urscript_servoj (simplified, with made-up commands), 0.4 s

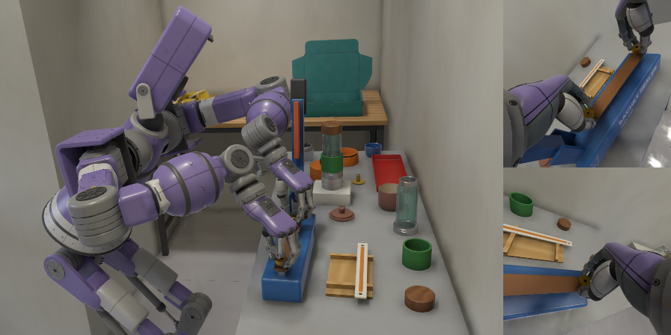R joints 132 63 -89 117 60 -87 77, 547 -265 101, 0 0 -100, 92 -39 0, 21, tips 15 27 124, 24 63 126, 7 62 125, -10 40 65. L joints 139 19 -97 107 67 -72 75, 524 -66 100, 0 0 -100, -95 33 0, 21, tips 14 -28 125, 24 -63 125, 6 -64 125, -10 -40 66. Torso joints 297. Base. Camera 828 -1175 682, -32 87 -37, 95 32 -6
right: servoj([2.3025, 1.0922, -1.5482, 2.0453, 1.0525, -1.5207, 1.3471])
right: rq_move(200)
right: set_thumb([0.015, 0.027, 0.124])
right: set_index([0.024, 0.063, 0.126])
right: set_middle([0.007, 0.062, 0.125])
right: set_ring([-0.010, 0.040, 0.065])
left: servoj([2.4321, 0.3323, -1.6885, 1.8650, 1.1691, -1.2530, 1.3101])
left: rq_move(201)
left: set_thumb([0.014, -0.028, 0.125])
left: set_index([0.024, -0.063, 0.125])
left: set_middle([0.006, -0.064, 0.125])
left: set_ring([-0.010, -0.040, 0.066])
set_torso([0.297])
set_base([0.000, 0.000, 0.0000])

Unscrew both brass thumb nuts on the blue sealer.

right: servoj([2.2531, 1.2333, -1.4928, 1.9497, 1.3737, -1.1181, 0.4793])
right: rq_move(244)
right: set_thumb([0.015, 0.043, 0.120])
right: set_index([0.022, 0.055, 0.123])
right: set_middle([0.006, 0.056, 0.122])
right: set_ring([-0.010, 0.040, 0.060])
left: servoj([2.4649, 0.1030, -1.7157, 1.6974, 1.2421, -1.6568, 1.9289])
left: rq_move(244)
left: set_thumb([0.016, -0.046, 0.120])
left: set_index([0.023, -0.056, 0.123])
left: set_middle([0.006, -0.056, 0.122])
left: set_ring([-0.010, -0.040, 0.060])
